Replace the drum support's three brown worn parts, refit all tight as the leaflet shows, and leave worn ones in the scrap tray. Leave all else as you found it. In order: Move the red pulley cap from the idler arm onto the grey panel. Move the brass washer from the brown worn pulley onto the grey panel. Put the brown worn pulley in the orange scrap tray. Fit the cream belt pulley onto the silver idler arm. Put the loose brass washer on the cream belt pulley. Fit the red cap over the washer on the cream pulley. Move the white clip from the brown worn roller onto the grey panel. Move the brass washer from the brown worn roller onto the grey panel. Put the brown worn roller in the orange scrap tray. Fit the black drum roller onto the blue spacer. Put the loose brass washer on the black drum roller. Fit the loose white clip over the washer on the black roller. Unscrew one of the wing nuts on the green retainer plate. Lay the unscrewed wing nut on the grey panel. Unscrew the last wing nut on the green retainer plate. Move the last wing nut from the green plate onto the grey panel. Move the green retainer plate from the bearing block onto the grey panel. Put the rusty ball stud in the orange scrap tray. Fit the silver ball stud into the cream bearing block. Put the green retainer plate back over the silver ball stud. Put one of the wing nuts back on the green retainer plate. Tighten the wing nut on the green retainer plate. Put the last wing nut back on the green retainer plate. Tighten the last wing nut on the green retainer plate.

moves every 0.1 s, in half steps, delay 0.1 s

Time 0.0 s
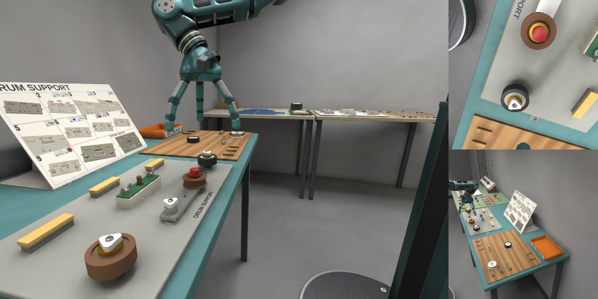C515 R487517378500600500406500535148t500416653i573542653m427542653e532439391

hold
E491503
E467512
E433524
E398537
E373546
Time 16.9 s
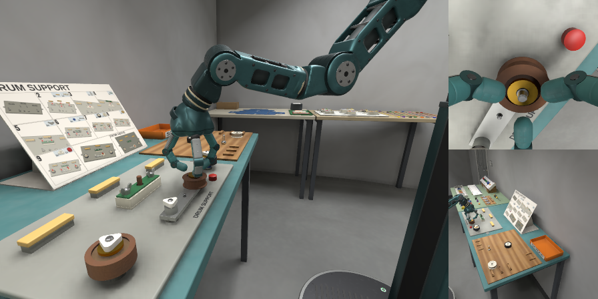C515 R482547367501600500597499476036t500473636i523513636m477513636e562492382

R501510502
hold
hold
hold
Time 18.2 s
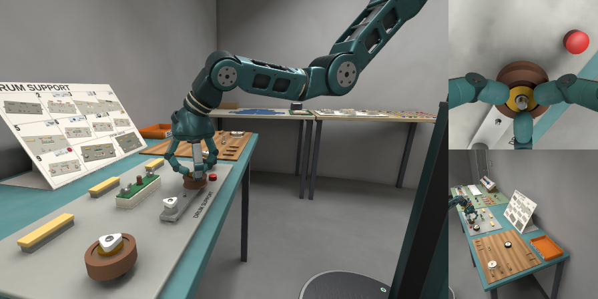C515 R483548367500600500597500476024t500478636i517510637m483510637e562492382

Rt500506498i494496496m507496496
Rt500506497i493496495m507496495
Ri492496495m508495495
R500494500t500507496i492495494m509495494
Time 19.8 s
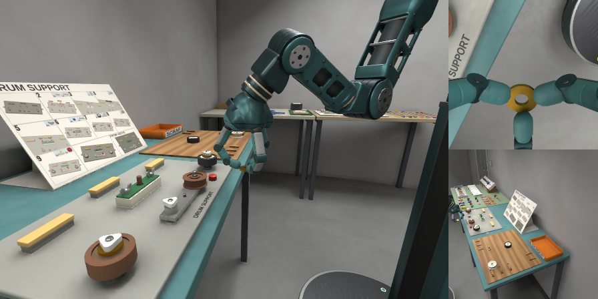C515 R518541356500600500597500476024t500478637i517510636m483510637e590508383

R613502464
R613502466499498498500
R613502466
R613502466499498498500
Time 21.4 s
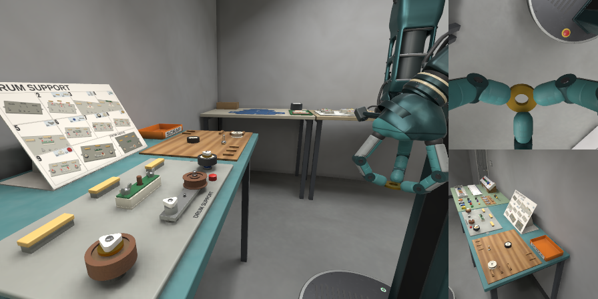C515 R576541338501600500597500476024t500478637i517510637m483510637e613513390

B517500500
B526500500
B535500501
B543500501
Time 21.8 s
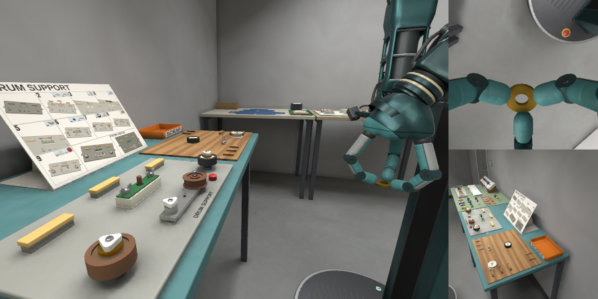C515 R569541341500600500597500476024t500478637i517510637m483510637e604513393

B551500501
B557500501
B562500501
B566500501
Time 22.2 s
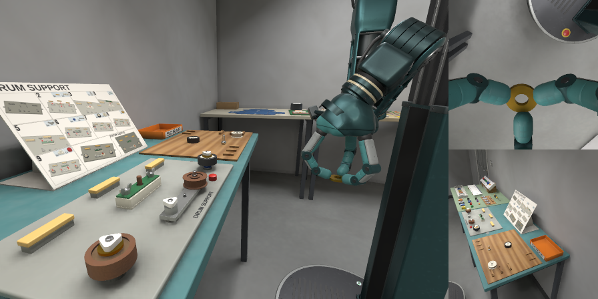C515 R546541349500600500597500476024t500478637i517510637m483510637e583513401

B570500501
B573500501
B574500501
B575500501
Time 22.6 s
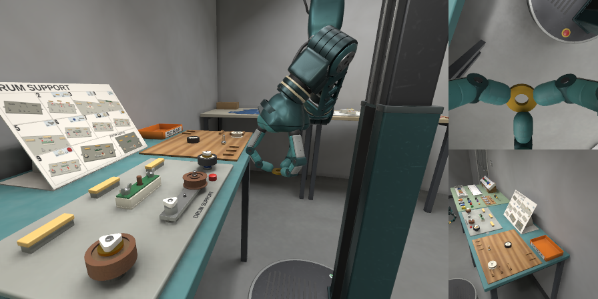C515 R522541358501600500597500477024t500478637i517510637m483510637e555513411

B573500501
B570500501
R502500500 B567500501
B562500501
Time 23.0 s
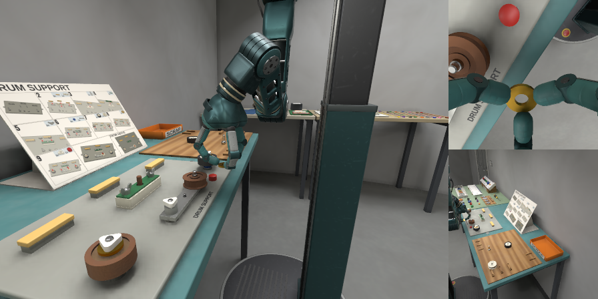C515 R490541370501600500597499477024t500478637i517510637m483510637e527513421

B556500501
B550500501
Ri491496494m509496495 B543500500
B535500500
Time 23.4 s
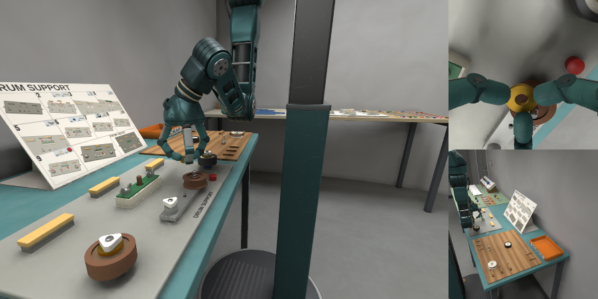C515 R470542377501600500597499477024t500478637i517510637m483510637e507513428

B526500500
B517500500
B508500500
hold
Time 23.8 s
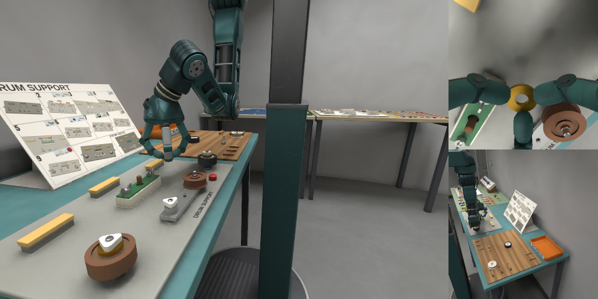C515 R463542380501600500597499477024t500478637i517510637m483510637e500513431

hold
hold
hold
hold
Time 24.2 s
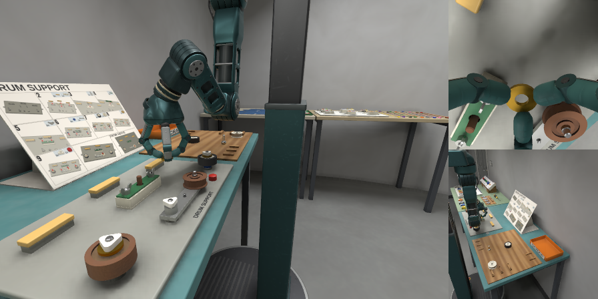C515 R464541379500600500597500477024t500478637i517510637m483510637e500513431

R498502500500494500500
R500504502500490500500
R501510504500494500500
R500518506500502500500
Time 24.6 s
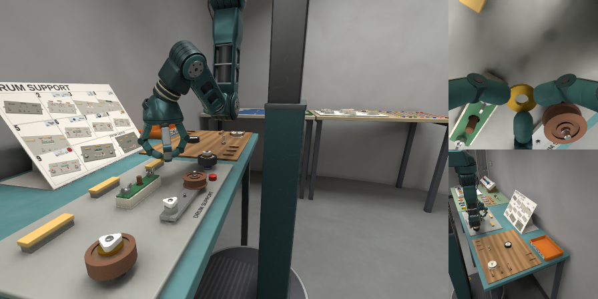C515 R463542380501600500598499481024t500478637i517510637m483510637e500513432

R497524505500508500500
R497524505500508500500
R499516502
hold
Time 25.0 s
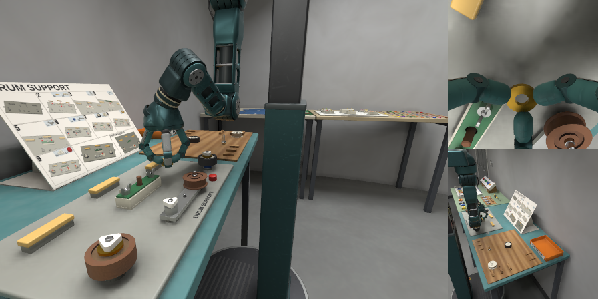C515 R463547381501600500597499477024t500478637i517510637m483510637e501513434

hold
hold
R500486502500496500500
R499476504500492500500
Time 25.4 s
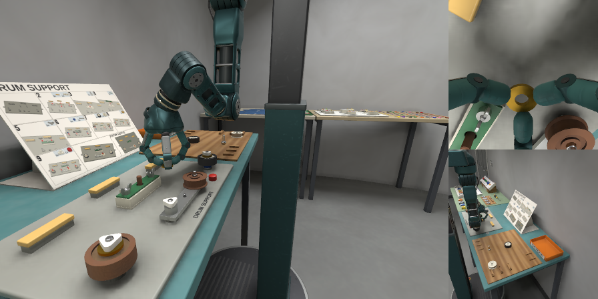C515 R463547381501600500597499477024t500478637i517510637m483510637e501513434

R496480509499484502500
R495496514500478502500
R495526514500480500500
R496552509500486500500
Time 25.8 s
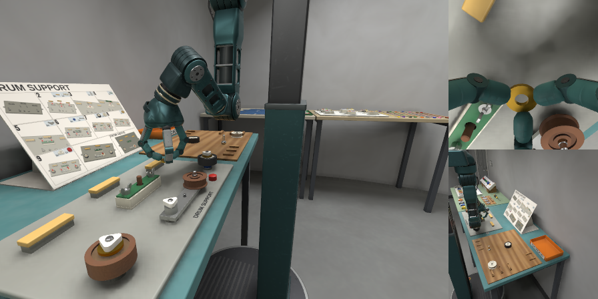C515 R462544383500600500599500489024t500478637i517510637m483510637e502514438

R500558506500492500500
R500548502
R500534500
R500522500t500509494i491496494m509496495
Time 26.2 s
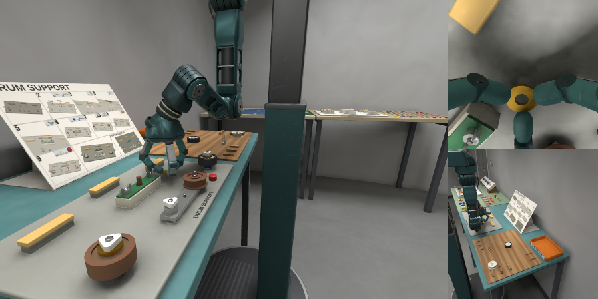C515 R462555384500600500600500494024t500478637i517510637m483510637e504514442

R500510500
Ri491496494m509496495
hold
hold
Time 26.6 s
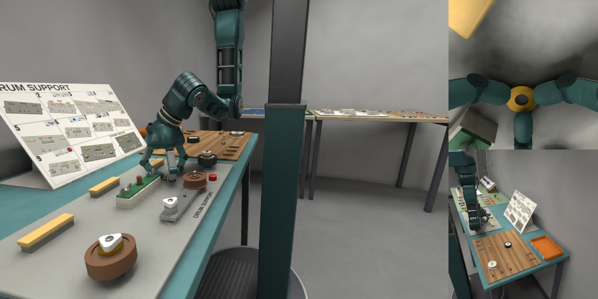C515 R462557384500600500600500494024t500478636i517510637m483510637e504514442

R500502500t500504497i495498497m505498497
Rt500500499i499500500m501500500
R500502500t500499500i501500500m499500500
R500498500t500498500i502501500m498501500
R500484500t500497500i503502500m497502500
R500462500t500495500i505503500m495503500
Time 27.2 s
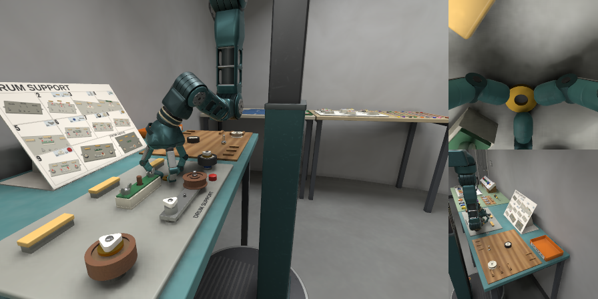C515 R462556384500600500600500494027t500476636i518511637m481511637e504514442

R500434500t500491501i509505500m491505500
R501414498500498500500t500489506i512507506m488507506
R506412492500492500500t500485514i515509513m486508513
R515424484500482500500t500490512i511506512
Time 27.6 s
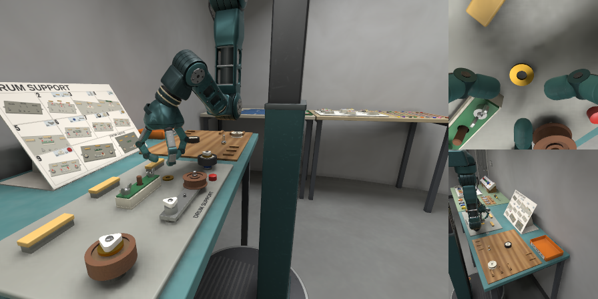C515 R463540383500600500600500496055t500463643i531518643m469518643e502514437

R538456462500472500500t500495506
R562486443502464500500
R573502438502462500500
R571508447500462498500
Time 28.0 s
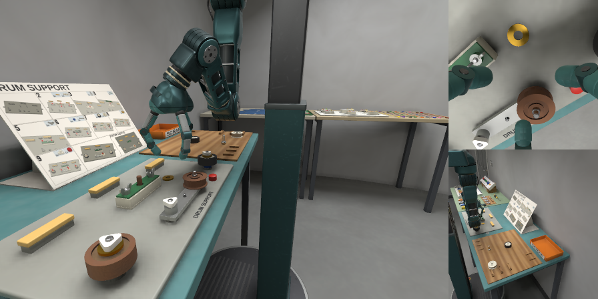C515 R473535373499600501598501519067t500459650i537521650m464521650e502513431

R556530461500468498500t500499500
R541552475500476498500
R522558488
R507552496498496499500
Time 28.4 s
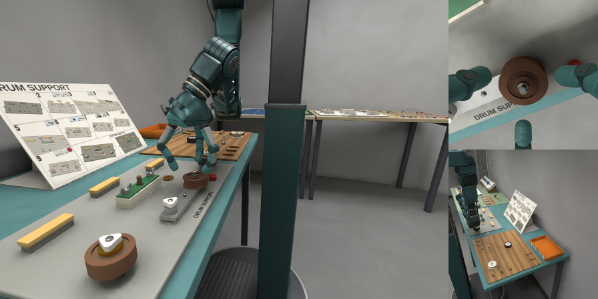C515 R482543367500600501593500536068t500458650i537521650m464521650e503513433

R500540500
R500528500
R500514500
hold
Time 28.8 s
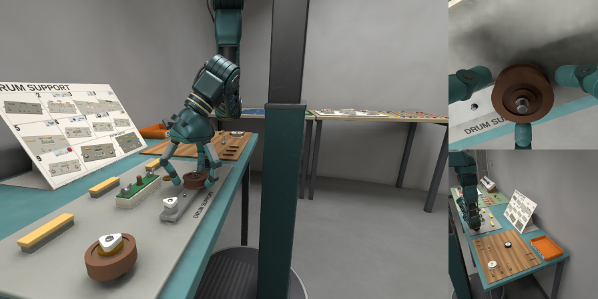C515 R482550367500600500593500536068t500458650i537521650m464521650e503514436

hold
Rt500503496i498499496m502499496
Rt500505493i496497493m504498493
Ri496498493m504498493
Rt500504493i496498493m504498493
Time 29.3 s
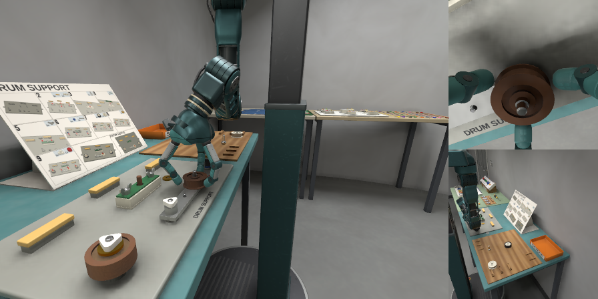C515 R482550367500600500593500536058t500462644i533519644m468519644e503514436

Rt500503496i496498493m504498493
Ri496498494m504498494
Rt500499504i499499500m501499500
Rt500501504i496498501m504498501
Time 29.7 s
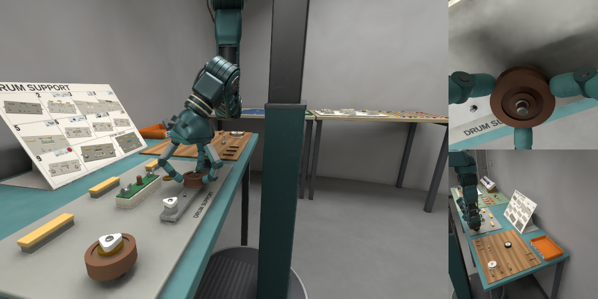C515 R482550367500600500593500536054t500464641i530517638m470517638e503514436

Rt500505502i493496500m507496500
Rt500506500i492495498m508495498
R500498500
R500486500
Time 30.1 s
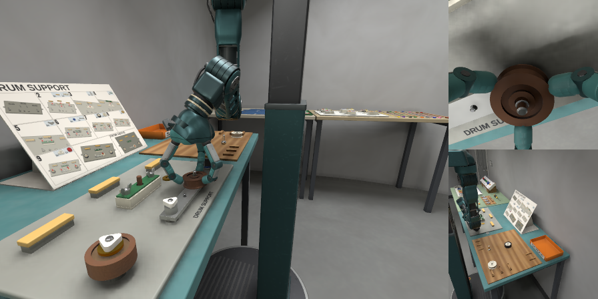C515 R482549367500600500593500536052t500464645i529517640m471517640e503514436

R500474500t500505498
R500464500
R500460500
R499460502
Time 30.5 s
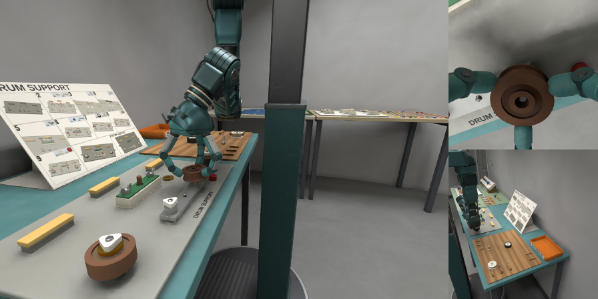C515 R482543367500600499593500536052t500464645i529517640m471517640e503513434

R491462504500504500500
R469474516500512500500
R444486531502522500500
R419496545502532500500
